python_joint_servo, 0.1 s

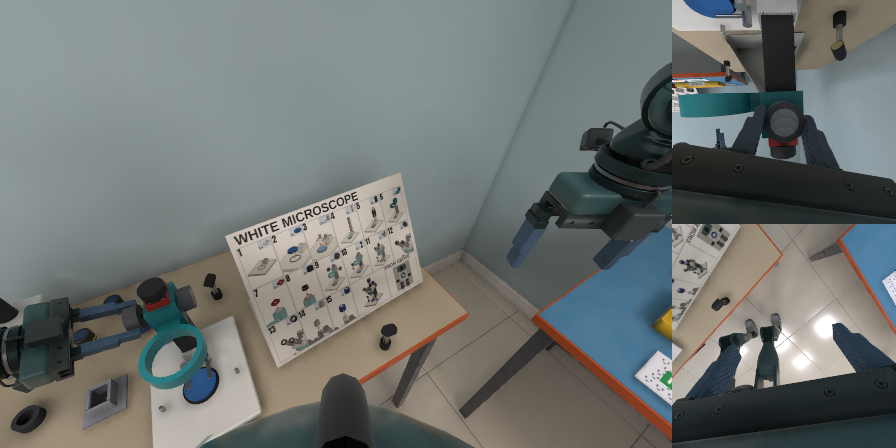R joints 84 69 -66 121 -82 107 -128, 369 -297 330, 0 1 -100, 0 -100 -1, 110. L joints 68 100 -113 106 8 43 31, 347 358 178, 55 -76 -34, 84 49 26, 43. Torso joints 456. Base. Camera 113 2 611, 75 2 -66, 2 -100 0
right.servo_j([1.472, 1.206, -1.150, 2.103, -1.427, 1.865, -2.230])
right.gripper.move(0.110)
left.servo_j([1.194, 1.737, -1.968, 1.858, 0.132, 0.757, 0.548])
left.gripper.move(0.043)
torso.move(0.456)
base.move(0.000, 0.000, 0.000)

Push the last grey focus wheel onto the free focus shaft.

left.servo_j([1.195, 1.727, -1.967, 1.867, 0.138, 0.741, 0.546])
left.gripper.move(0.033)
